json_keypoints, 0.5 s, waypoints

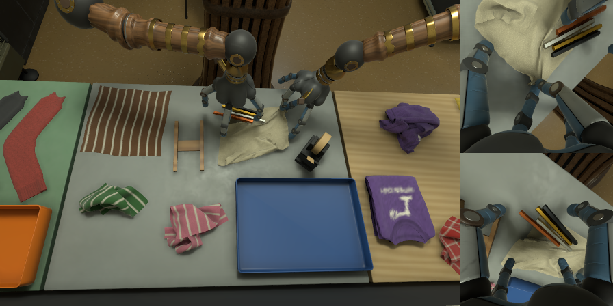R 432 -67 64, 0 0 -100, 27 96 0, 165, tips 0 -92 179, 92 0 179, 0 92 179, -93 0 179. L 391 142 35, 0 -37 -93, 10 -92 37, 0, tips 0 11 182, 116 0 177, -2 -4 181, -115 0 177. Base. Camera 890 -125 800, -37 7 -93, 1 100 7
{"right": {"points": [431.9, -67.0, 184.5, 407.3, -156.5, 64.8, 456.3, 21.6, 64.1], "thumb": [0.0, -92.2, 178.8], "index": [92.3, -0.3, 178.7], "middle": [-0.1, 92.0, 178.9], "ring": [-92.6, 0.1, 178.9]}, "left": {"points": [390.6, 186.8, 146.3, 391.5, 133.2, 38.5, 389.5, 151.7, 31.1], "thumb": [0.0, 10.9, 182.2], "index": [116.0, 0.0, 177.1], "middle": [-1.7, -4.2, 181.1], "ring": [-115.1, 0.0, 177.2]}, "base": [0.0, 0.0, 0.000]}

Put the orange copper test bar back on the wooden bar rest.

{"right": {"points": [428.6, -56.1, 163.4, 402.6, -144.5, 43.3, 454.6, 32.6, 43.5], "thumb": [0.0, -91.9, 178.6], "index": [92.7, -0.3, 178.7], "middle": [-0.1, 92.4, 178.8], "ring": [-92.1, 0.0, 178.5]}, "left": {"points": [390.3, 187.4, 146.5, 391.2, 133.7, 38.7, 389.3, 152.2, 31.4], "thumb": [0.0, -21.3, 161.0], "index": [115.6, 0.0, 177.3], "middle": [-0.3, 36.3, 152.6], "ring": [-115.5, 0.0, 177.5]}, "base": [0.1, 0.0, 0.000]}
